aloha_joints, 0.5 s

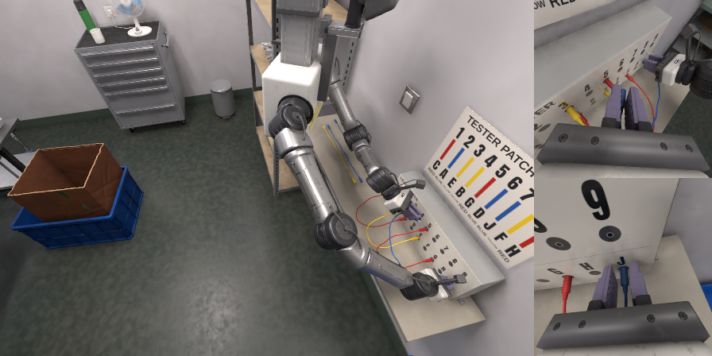R joints 56 45 -82 49 -16 26 -96, 695 -401 67, 73 49 -48, 56 -83 0, 21. L joints 40 -18 -63 77 -20 -71 -125, 535 -247 202, 84 -26 -47, -30 -96 0, 10. Torso joints 453. Base. Camera 243 -880 1004, -26 58 -77, 93 37 -3
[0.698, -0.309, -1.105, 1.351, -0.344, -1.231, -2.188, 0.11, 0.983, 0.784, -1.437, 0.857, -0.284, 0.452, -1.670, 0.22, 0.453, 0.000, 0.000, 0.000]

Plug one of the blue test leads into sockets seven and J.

[0.699, -0.310, -1.104, 1.349, -0.344, -1.230, -2.188, 0.00, 1.043, 0.924, -1.490, 1.074, -0.313, 0.383, -1.574, 0.22, 0.453, 0.000, 0.000, 0.000]
